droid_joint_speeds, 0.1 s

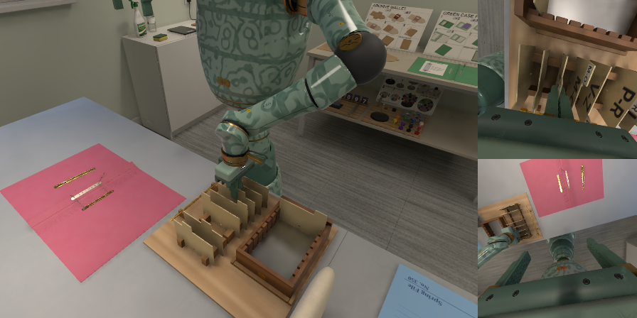R joints 128 17 -98 92 -94 111 -143, 410 -35 1269, 0 0 -100, 0 -100 0, 110. L joints 79 48 -118 103 86 -65 -5, 387 261 836, 0 0 -100, 100 5 0, 1. Torso joints 409. Base. Camera 802 623 1389, -60 -51 -62, -65 76 0

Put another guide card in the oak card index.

[0.00, 0.00, 0.00, 0.01, 0.00, 0.00, 0.01, 0.00, 0.09, 0.05, 0.01, 0.10, 0.07, -0.09, 0.03, 1.00, 0.000, 0.000, 0.000, 0.00]
